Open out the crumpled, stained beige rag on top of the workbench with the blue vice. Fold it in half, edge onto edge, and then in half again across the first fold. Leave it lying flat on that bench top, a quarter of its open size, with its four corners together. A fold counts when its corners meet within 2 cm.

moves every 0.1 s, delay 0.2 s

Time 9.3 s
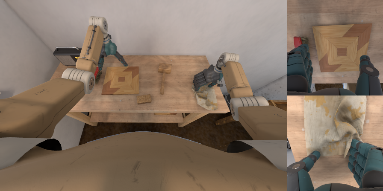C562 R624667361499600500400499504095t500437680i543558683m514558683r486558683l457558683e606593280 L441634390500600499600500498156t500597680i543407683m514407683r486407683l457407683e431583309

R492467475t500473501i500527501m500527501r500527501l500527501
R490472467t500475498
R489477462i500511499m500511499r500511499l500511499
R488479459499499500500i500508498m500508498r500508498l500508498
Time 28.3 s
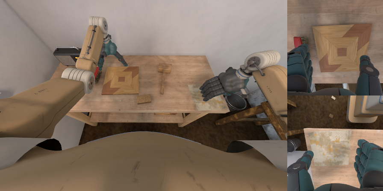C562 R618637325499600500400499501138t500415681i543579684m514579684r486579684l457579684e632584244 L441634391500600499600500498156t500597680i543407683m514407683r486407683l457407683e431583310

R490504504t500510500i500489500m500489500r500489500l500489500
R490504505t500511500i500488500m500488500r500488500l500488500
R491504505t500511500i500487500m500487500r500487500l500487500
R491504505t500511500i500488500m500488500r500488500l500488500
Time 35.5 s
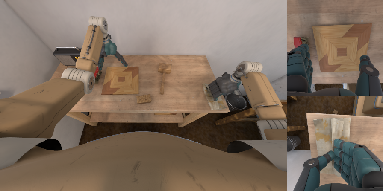C562 R638662337500600499400500497000t500488680i543506683m514506683r486506683l457506683e622592256 L441634391500600499600500498156t500597680i543407683m514407683r486407683l457407683e431583309

hold
R499498498
R500498498t500525487i500491496m500491496r500491496l500491496
R504498499t500503501i500512504m500512504r500512504l500512504
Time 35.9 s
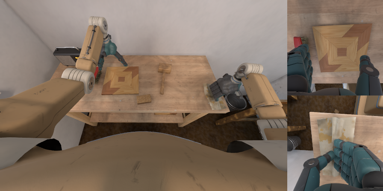C562 R641664338500600500400500497000t500488680i543506683m514506683r486506683l457506683e622592256 L441634391500600499600500498156t500597680i543407683m514407683r486407683l457407683e431583309

R509497500t500454510i500541509m500545509r500545509l500545509
R511496500t500428505i500572504m500576503r500576503l500576503
R512497499t500427500m500563499r500563499l500563499
R513496498t500445491i500535496m500538495r500538495l500538495
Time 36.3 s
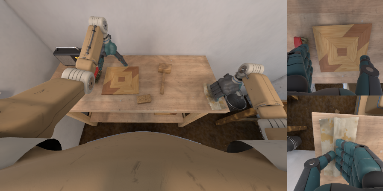C562 R643664338500600500400500497011t500484683i543520688m514520688r486520688l457520688e623591257 L441634391500600499600500498156t500597680i543407683m514407683r486407683l457407683e431583310

R513492498t500466490i500524493m500524493r500524493l500524493
R511485499501500498500
R508481499501500497500
R503481498501501497500
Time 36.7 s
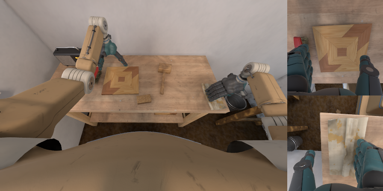C562 R649663338500600500400500497144t500414684i543583687m514583687r486583687l457583687e625588258 L441634391500600499600500498156t500597680i543407683m514407683r486407683l457407683e431583309

R498485498500501497500
R496492497500500496500
R496498498500500496500
R500503498
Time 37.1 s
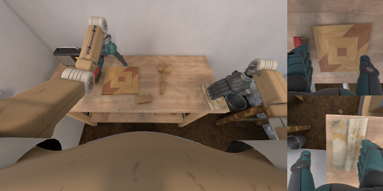C562 R651656338504600500400504498156t500404681i543593684m514593684r486593684l457593684e627586256 L441634391500600499600500498156t500597680i543407683m514407683r486407683l457407683e430583310

R503506499500500499500
R504508499
R502507499
hold
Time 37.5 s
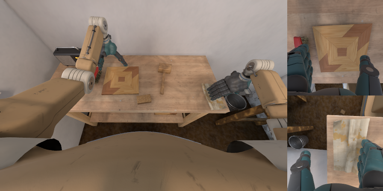C562 R651658337508600500400508498156t500404680i543593684m514593684r486593684l457593684e626587256 L441634391500600499600500498156t500597680i543407683m514407683r486407683l457407683e431583310

hold
hold
R499498498
hold
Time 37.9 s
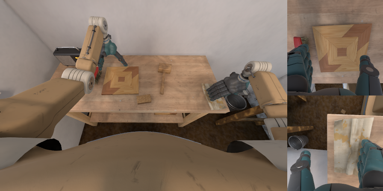C562 R652660338508600500400508498156t500404680i543593684m514593684r486593684l457593684e625588256 L441634391500600499600500498156t500597680i543407683m514407683r486407683l457407683e430583309

R498501499500499499500
R497504499
R498504499
R499502499
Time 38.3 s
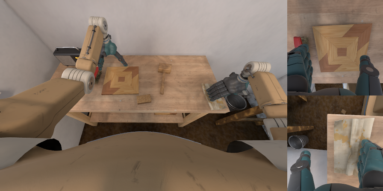C562 R652661338509600500400509497156t500404680i543593684m514593684r486593684l457593684e625588256 L441634391500600499600500498156t500597680i543407683m514407683r486407683l457407683e430583310

R501501499
R504501498
R505500498
R505499498
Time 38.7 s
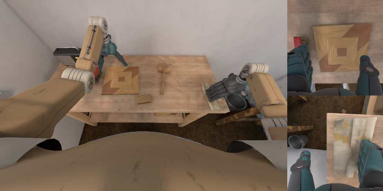C562 R652663338509600500400509497156t500404680i543593684m514593684r486593684l457593684e624589257 L441634391500600499600500498156t500597680i543407683m514407683r486407683l457407683e431583309

hold
hold
hold
R493496499
